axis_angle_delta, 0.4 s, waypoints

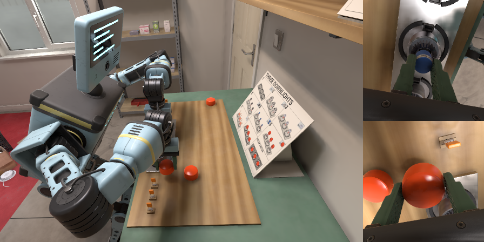R 438 -211 78, 0 -1 -100, -100 0 0, 56. L 399 -2 102, -1 0 -100, -100 0 1, 23. Base. Camera 552 -723 643, -6 82 -57, 100 2 -8

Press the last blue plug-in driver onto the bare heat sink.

right position: 0.0 0.0 0.0; gripper: 4.7
left position: -0.1 0.0 -2.0; rotation: -0.77 -0.15 -0.63 0.1; gripper: 0.0
